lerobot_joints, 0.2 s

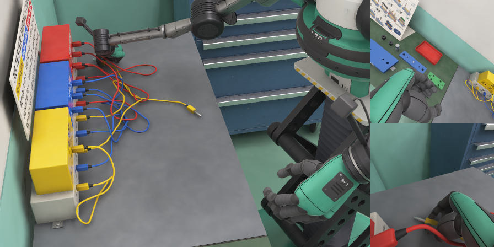R joints 40 34 5 38 -23 -79 141, 439 -706 16, 29 -46 -84, -87 -50 -2, 1, tips 15 36 124, 16 59 125, 7 45 63, -10 43 56, -22 42 51. L joints 53 112 -52 127 119 -35 63, 422 304 318, 14 -81 -57, -81 -42 40, 25, tips 15 -26 124, 21 -67 126, 4 -67 125, -12 -68 122, -27 -69 109. Torso joints 272. Base. Camera 805 795 939, -32 -71 -62, -90 43 -3
{"right_j1.pos": 39.6, "right_j2.pos": 34.0, "right_j3.pos": 4.8, "right_j4.pos": 37.9, "right_j5.pos": -22.7, "right_j6.pos": -78.9, "right_j7.pos": 141.4, "right_grip.pos": 1, "right_thumb_x.pos": 15.4, "right_thumb_y.pos": 35.9, "right_thumb_z.pos": 124.5, "right_index_x.pos": 15.7, "right_index_y.pos": 59.4, "right_index_z.pos": 124.9, "right_middle_x.pos": 6.6, "right_middle_y.pos": 44.7, "right_middle_z.pos": 63.0, "right_ring_x.pos": -9.8, "right_ring_y.pos": 42.7, "right_ring_z.pos": 55.8, "right_little_x.pos": -22.2, "right_little_y.pos": 42.2, "right_little_z.pos": 50.5, "left_j1.pos": 53.0, "left_j2.pos": 112.1, "left_j3.pos": -52.1, "left_j4.pos": 126.7, "left_j5.pos": 118.6, "left_j6.pos": -35.4, "left_j7.pos": 63.3, "left_grip.pos": 26, "left_thumb_x.pos": 15.3, "left_thumb_y.pos": -26.4, "left_thumb_z.pos": 124.3, "left_index_x.pos": 21.0, "left_index_y.pos": -66.5, "left_index_z.pos": 125.6, "left_middle_x.pos": 4.1, "left_middle_y.pos": -66.9, "left_middle_z.pos": 125.4, "left_ring_x.pos": -12.4, "left_ring_y.pos": -67.6, "left_ring_z.pos": 121.6, "left_little_x.pos": -27.4, "left_little_y.pos": -69.4, "left_little_z.pos": 109.4, "t1.pos": 271.7, "forward.pos": 0.0, "left.pos": 0.0, "turn_left.pos": 0.0}

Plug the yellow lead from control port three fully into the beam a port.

{"right_j1.pos": 39.6, "right_j2.pos": 34.0, "right_j3.pos": 4.8, "right_j4.pos": 37.8, "right_j5.pos": -22.7, "right_j6.pos": -78.9, "right_j7.pos": 141.4, "right_grip.pos": 0, "right_thumb_x.pos": 16.3, "right_thumb_y.pos": 53.3, "right_thumb_z.pos": 118.1, "right_index_x.pos": 18.4, "right_index_y.pos": 43.2, "right_index_z.pos": 118.8, "right_middle_x.pos": 6.5, "right_middle_y.pos": 44.8, "right_middle_z.pos": 63.0, "right_ring_x.pos": -9.9, "right_ring_y.pos": 42.8, "right_ring_z.pos": 55.7, "right_little_x.pos": -21.8, "right_little_y.pos": 42.2, "right_little_z.pos": 50.4, "left_j1.pos": 53.0, "left_j2.pos": 112.1, "left_j3.pos": -52.1, "left_j4.pos": 126.7, "left_j5.pos": 118.6, "left_j6.pos": -35.4, "left_j7.pos": 63.3, "left_grip.pos": 27, "left_thumb_x.pos": 15.3, "left_thumb_y.pos": -26.5, "left_thumb_z.pos": 124.4, "left_index_x.pos": 20.9, "left_index_y.pos": -66.5, "left_index_z.pos": 125.6, "left_middle_x.pos": 4.1, "left_middle_y.pos": -67.3, "left_middle_z.pos": 125.4, "left_ring_x.pos": -12.4, "left_ring_y.pos": -67.5, "left_ring_z.pos": 121.7, "left_little_x.pos": -27.3, "left_little_y.pos": -69.8, "left_little_z.pos": 109.4, "t1.pos": 271.7, "forward.pos": 0.0, "left.pos": 0.0, "turn_left.pos": 0.0}
